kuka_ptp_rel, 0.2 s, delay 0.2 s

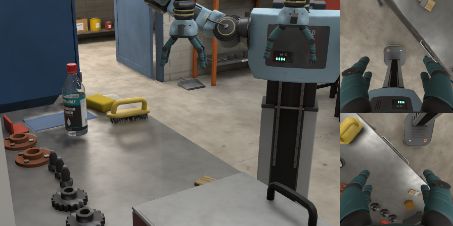R joints 30 114 -4 128 -56 97 123, 304 -343 1152, 0 0 -100, 0 100 0, 111, tips 19 -63 131, 19 64 131, -19 64 131, -19 -64 131. L joints 138 13 -100 94 -44 88 -13, 348 -26 1202, 1 -1 -100, 0 -100 1, 111, tips 19 63 131, 19 -64 131, -19 -64 131, -19 64 131. Torso joints 720. Camera 1670 -53 1497, -91 -22 -35, -24 97 0

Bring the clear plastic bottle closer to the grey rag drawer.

R: PTP_REL {A1 3.96, A2 2.00, A3 -6.52, A4 -4.03, A5 -1.91, A6 0.25, A7 -3.02}
R: GRIP(74.8)
R: SET_thumb({thumb_x 0.0, thumb_y 8.1, thumb_z -0.4})
R: SET_index({index_x 0.0, index_y -7.2, index_z -0.3})
R: SET_middle({middle_x 0.0, middle_y -7.2, middle_z -0.3})
R: SET_ring({ring_x 0.0, ring_y 7.2, ring_z -0.3})
L: PTP_REL {A1 -1.34, A2 1.19, A3 0.43, A4 3.92, A5 -4.55, A6 -6.52, A7 -2.13}
L: GRIP(98.1)
L: SET_thumb({thumb_x 0.0, thumb_y 0.8, thumb_z -1.7})
L: SET_index({index_x 0.0, index_y -2.2, index_z -2.3})
L: SET_middle({middle_x 0.0, middle_y -2.2, middle_z -2.3})
L: SET_ring({ring_x 0.0, ring_y 2.2, ring_z -2.3})
